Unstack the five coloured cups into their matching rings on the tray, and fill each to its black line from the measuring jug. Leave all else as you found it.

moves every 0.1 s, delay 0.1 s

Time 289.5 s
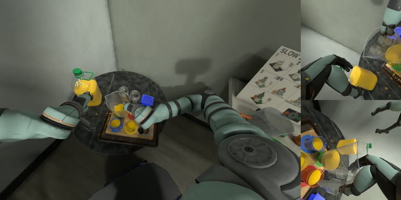C556 R495628318517582554405498532044t512511605i518566606m504569605e579583311 L446609305478595521497521402055t513494604i518427605m504427605e395539241 E471539

B491462545
B493472534
B495482522
B498492510
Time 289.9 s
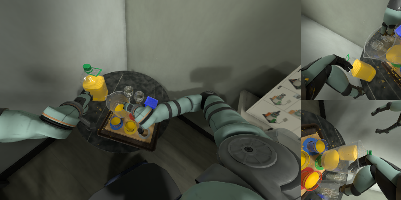C556 R490626317518582554406498534044t512511604i519566606m504569606e574581309 L441607305478595522495521402055t513494604i518427605m504427605e388537243 E471539

hold
hold
hold
hold
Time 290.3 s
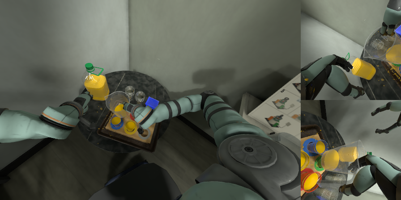C556 R490626317519582554406499535044t512511604i519566606m504569606e575581308 L441608306479595522494521402055t513494604i518427605m504427605e389537244 E471539

hold
hold
hold
R502490503500500501500
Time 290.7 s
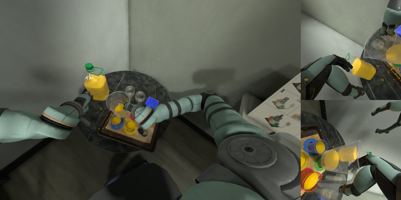C556 R491626317518582554406498535044t512511604i519566606m504569606e575581308 L442607306479595522494521402055t513494604i518427605m504427605e389537244 E471539

R504482508500499502500t505535490
R507476516499499502500
R511474525499498502500
R514481535499498502500
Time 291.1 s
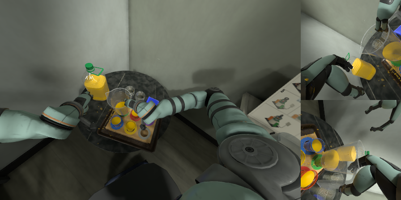C556 R492620321517583553406498534044t512511604i519566606m504569606e578575310 L442607306479595522494521402055t513494604i518427605m504427605e389537244 E471539

R516490541499498502500
R517495544500498502500
R518497545500498501500
R517497545500498501500
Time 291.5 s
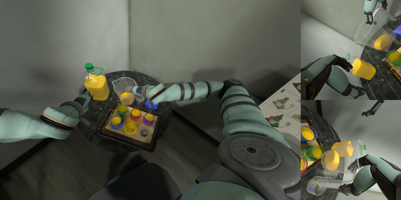C556 R499616339513584552405496530044t513511604i519566606m504569606e588562310 L442607306479595522494521402055t513494604i518427605m504427605e389537244 E471539

R517497545499498502500
R517497545499498502500
R517498544500497502500e497486504
R516498543500497501500e492487507
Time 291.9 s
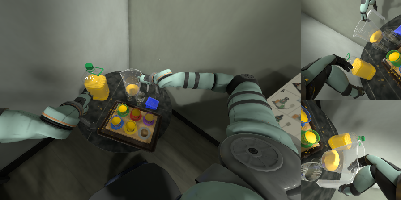C556 R507616360511586551404496527044t513511604i519566606m504569606e591555309 L442607306479595522494521402055t513494604i518427605m504427605e389537244 E471539

R517497544499498501500
R516498544499498502500
R516498544500498501500
R516499545501498501500e479511509
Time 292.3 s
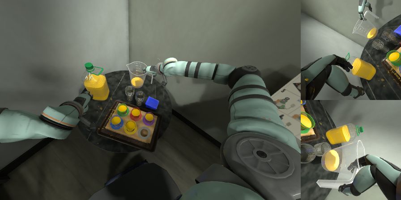C556 R515616380507587549403494524044t513511604i519566606m504569606e587548312 L442607306478595522494521402055t513494604i518427605m504427605e389537244 E471539

R515501544500498501500e478531507
R514505538499498501500
R511507531499498501500
R508505521500498500500
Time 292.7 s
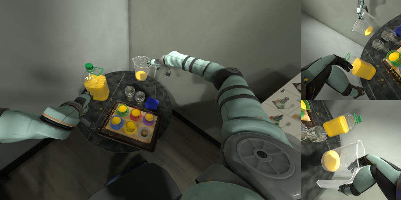C556 R521618400505587549402494521044t513511604i519566606m504569606e578557316 L442608306478595522494521402055t513494604i518427605m504427605e389537244 E471539

R505503511500499500500
R502500504
hold
hold
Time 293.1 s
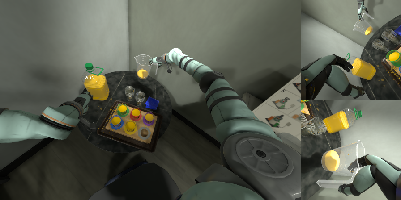C556 R524620407504588548402494520044t513511604i519566606m504569606e569563317 L442607306478595522494521402055t513494604i518427605m504427605e389537244 E471539

hold
R499497497
hold
R499496495
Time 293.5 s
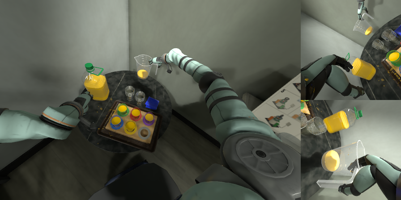C556 R524621408504588548402494520044t513511604i519566606m504569606e569563317 L442607306478595522494521402055t513494604i518427605m504427605e389537244 E471539

R499495495
hold
hold
hold
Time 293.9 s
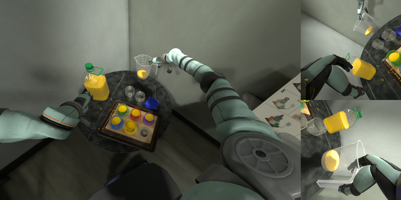C556 R524620407504587548402494520044t513511604i519566606m504569606e570563317 L442607306478595522494521402055t513494604i518427605m504427605e389537244 E471539

R499499497 L500500499e498508499
R499507497499499500500e495518501 L500507499e491533495
R499517497e499535501 L500517499499500499500e486560493
R499526499499500500500e503544501 L499525499e486574493
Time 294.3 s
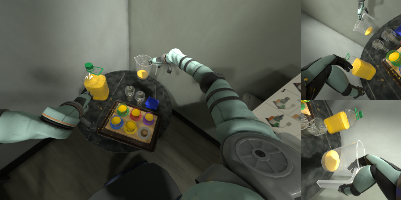C556 R524622406504588548402494519044t513511604i519566606m504569606e569565317 L442608305479595522493521402055t513494604i518427605m504427605e387543243 E471539

R500526500e504545502 L499528499e490577493
R500521499e506540502 L499523499e494568496
R500515498e507534503 L500517498e496560498
R500512497e507533503 L500515498e499558500
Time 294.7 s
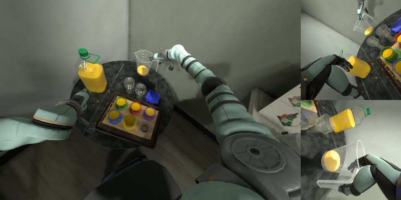C559 R533622398505589546402495520044t513511604i519566606m504569606e581571308 L450608298480596521493520402055t513494604i518427605m504427605e390561233 E471539

R500510498501500501500e507532503 L500513498e501559500
Re508528504 L500507498501500501500e504558502
R499494499502500501500 L500499499502500501500e507544500
Re498507501 L500495499e506521498
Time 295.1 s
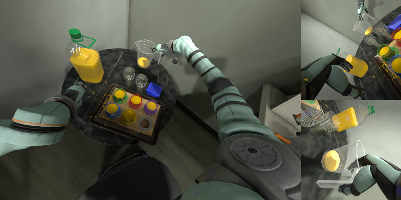C562 R541614392506588547403495522044t513511604i519566606m504569606e592570302 L455601294480596522490520403055t513494604i518427605m504427605e394574231 E471539

hold
hold
L500501499
R499501499
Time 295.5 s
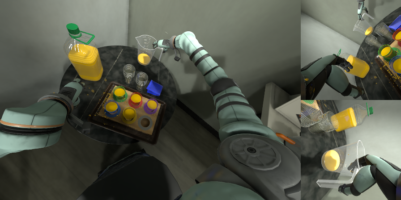C563 R541612386506587548403494522044t513511604i519566606m504569606e593571296 L456599288479595523490522403055t513494604i518427605m504427605e396578225 E471539

R500505501500499501500
R501510505500497501500
R501517509499496501500
R501523511499495500500
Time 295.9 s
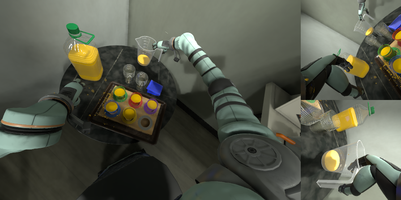C564 R541615388504588548402494520044t513511604i519566606m504569606e590572297 L456599288479595523490521403055t513494604i518427605m504427605e396578224 E471539

R501524509500495500500
R501520506500496500500
R500517502
R499514499
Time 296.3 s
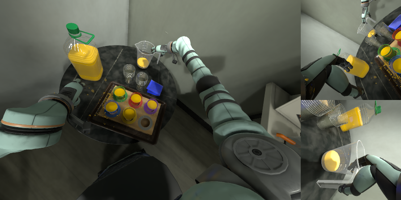C564 R542626392501588547401494513044t513511604i519566606m504569606e578575300 L456599288479595523490521403055t513494604i518427605m504427605e396578224 E471539

R500511498
R500507498
R499505497
R499503496
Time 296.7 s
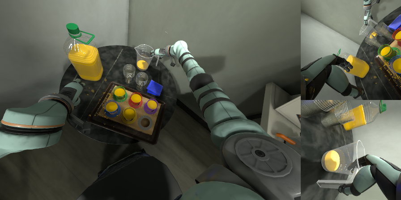C564 R542633393501588547401494513045t513510604i519566606m504569606e572575302 L456599288479595523490521403055t513494604i518427605m504427605e396578224 E471539

R500504496
hold
hold
hold
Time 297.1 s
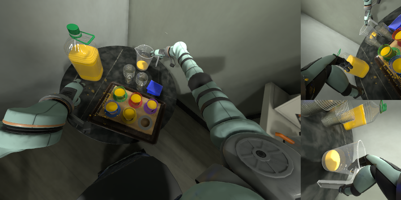C562 R543634401501588547401494513045t512510604i518566606m503568606e571576310 L457600295479595523491521403055t513494604i518427605m504427605e397579232 E471539

R499502497t503527494i499483497m500489498
R499500497t501510499i500494499m500496499
R500493497t500499500i500501500m500501500
R500484497i500502500
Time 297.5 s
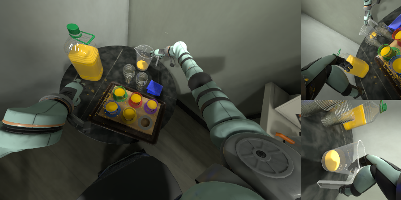C562 R542633401501588547401494513045t511509604i518566606m503568606e571576310 L457600295479595523491521403055t513494604i518427605m504427605e397578232 E471539

R501472497t500499500i500502500m500502500
R501463495t500499500i500503500m500502500
R499460486t500494500i500505500m500506500
R498461476t501491500i500510500m500510500
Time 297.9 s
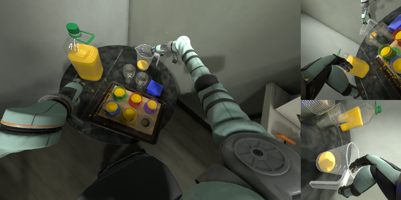C564 R542623393501588547401494513049t512508604i518569606m503571606e579574300 L456599288479595523490521403055t513494604i518427605m504427605e396578224 E471539

R498464468t501491500i500510500m500510500e540488486
R498467463t501495500m500506500
R497471463m500501500
R497475468
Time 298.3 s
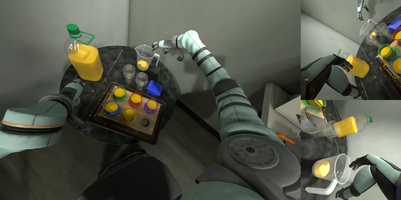C563 R541608380501588547401494513069t512499604i518579606m503581606e597569294 L456599288479595523490521403055t513494604i518427605m504427605e396578224 E471539

R498481477
R499487484
R500493492
R500497497
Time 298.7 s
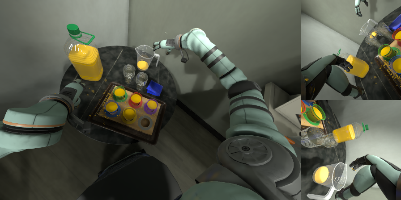C562 R537596376501588547401494512069t513498604i518580606m503580606e604559296 L453595293479595523491521403055t513494604i518427605m504427605e394574229 E471539

hold
hold
hold
hold
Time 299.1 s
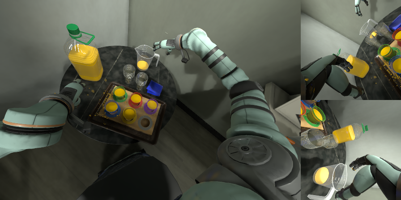C563 R540600370501588547401494513069t513498604i518580606m503580606e607563290 L456600288479595523490521403055t513494604i518427605m504427605e396578224 E471539

R500498500
R501498501
hold
R500498499
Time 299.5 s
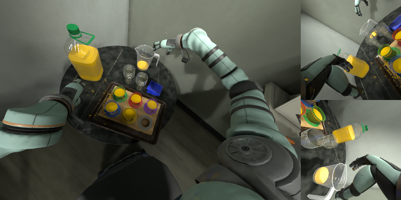C563 R540600370501588547401494513069t513498604i518580606m503580606e606563290 L456600288479595523490521403055t513494604i518427605m504427605e396578224 E471539

hold
hold
hold
hold
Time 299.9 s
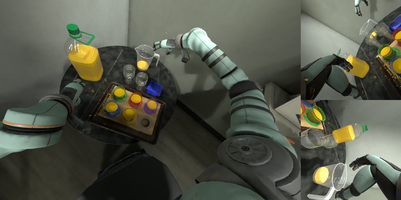C563 R540600370501588547401494513069t513498604i518580606m503580606e606563290 L456600288479595523490521403055t513494604i518427605m504427605e396578224 E471539

hold
hold
hold
hold
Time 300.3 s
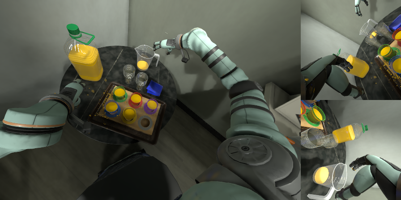C563 R540600370501588547401494513069t513498604i518580606m503580606e606563290 L456600288479595523490521403055t513494604i518427605m504427605e396578224 E471539

hold
hold
hold
hold
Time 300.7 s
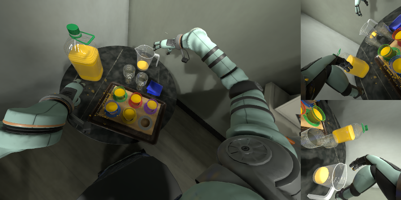C563 R540600370501588547401494513069t513498604i518580606m503580606e606563290 L456600288479595523490521403055t513494604i518427605m504427605e396578224 E471539

hold
hold
hold
hold
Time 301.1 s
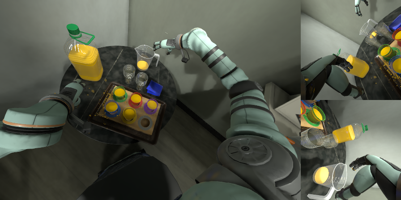C563 R540600370501588547401494513069t513498604i518580606m503580606e606563290 L456600288479595523490521403055t513494604i518427605m504427605e396578224 E471539

done
